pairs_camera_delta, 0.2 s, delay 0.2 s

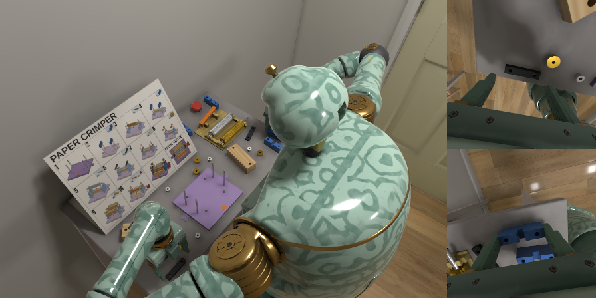R 204 -62 1297, 0 63 78, 79 48 -39, 72. L -140 316 952, 15 72 68, 63 -60 50, 87. Base. Camera 996, 1 -63 -78

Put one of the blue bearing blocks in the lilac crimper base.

R: position x=-22 y=-12 z=-50 rotation rx=+0.0 ry=+0.0 rz=+0.0 grip=-11 | L: position x=+0 y=+0 z=+0 | base forward=+0 left=+0 turn_left=+0.0
